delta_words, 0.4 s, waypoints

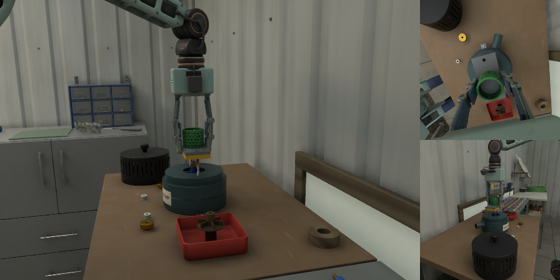R -44 171 850, 0 100 0, 98 0 21, 58. Camera 326, 0 19 98, 100 2 0

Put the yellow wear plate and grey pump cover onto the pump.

R down 9 away 1 close 9
